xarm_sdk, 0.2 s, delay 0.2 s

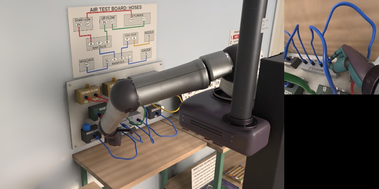R 607 50 945, 68 -73 -7, -4 6 -100, 2, tips 16 35 124, 16 59 126, 7 45 63, -10 43 56, -22 42 51. Base. Camera -405 790 1604, 71 -61 -35, -66 -75 0
arm.set_servo_cartesian([607.1, 50.4, 945.1, -94.0, 1.0, -137.1])
arm.set_gripper_position(15)
arm.move_thumb(15.6, 35.5, 124.3)
arm.move_index(16.2, 59.2, 125.9)
arm.move_middle(6.9, 45.2, 62.6)
arm.move_ring(-10.4, 42.9, 56.0)
arm.move_little(-22.1, 42.2, 51.0)
base.move(0.0, 0.0, 0.0)

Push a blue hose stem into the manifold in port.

arm.set_servo_cartesian([611.9, 50.1, 945.3, -94.3, 0.8, -137.4])
arm.set_gripper_position(3)
arm.move_thumb(18.0, 58.1, 114.9)
arm.move_index(20.2, 35.5, 115.2)
arm.move_ring(-10.2, 42.2, 56.2)
arm.move_little(-21.7, 42.3, 51.0)
base.move(0.1, 0.0, 0.0)
